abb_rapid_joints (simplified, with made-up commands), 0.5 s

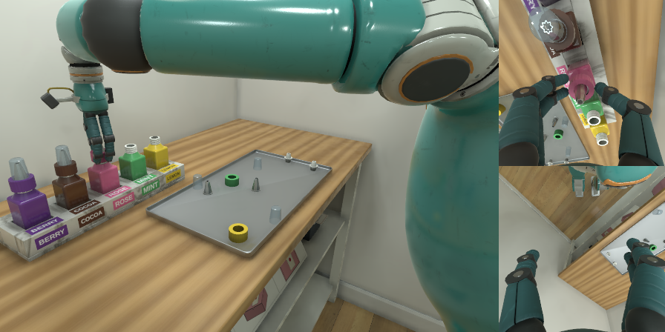R joints 111 53 -47 120 122 -108 11, 293 -83 1162, 0 0 -100, 0 100 0, 126, tips 0 -75 146, 12 74 147, -12 74 147. L joints 54 87 -41 61 -89 88 8, 445 633 929, 0 1 -100, 94 35 0, 39, tips 0 29 145, 12 -27 147, -12 -27 147. Torso joints 466. Base. Camera -246 528 1170, 87 -30 -39, -31 -95 3
T_ROB_R: MoveAbsJ [111.3,52.5,-47.5,120.2,122.1,-108.2,11.5], v10, fine, tool0;
T_ROB_R: g_MoveTo 126.1;
T_ROB_R: Set_thumb [0.0,-74.9,145.6];
T_ROB_R: Set_index [11.5,73.6,146.7];
T_ROB_R: Set_middle [-11.5,73.6,146.7];
T_ROB_L: MoveAbsJ [53.7,86.7,-40.5,61.0,-88.6,88.4,8.3], v10, fine, tool0;
T_ROB_L: g_MoveTo 38.7;
T_ROB_L: Set_thumb [0.0,28.5,145.4];
T_ROB_L: Set_index [11.5,-27.2,146.7];
T_ROB_L: Set_middle [-11.5,-27.3,146.5];
Set_torso [465.7];
Set_base [0.0,0.0,0.0];

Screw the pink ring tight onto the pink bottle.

T_ROB_L: MoveAbsJ [53.6,87.1,-40.7,61.1,-88.1,88.5,69.5], v10, fine, tool0;
T_ROB_L: g_MoveTo 38.9;
T_ROB_L: Set_thumb [0.0,28.2,145.3];
T_ROB_L: Set_index [11.5,-27.0,146.7];
T_ROB_L: Set_middle [-11.5,-27.5,146.5];
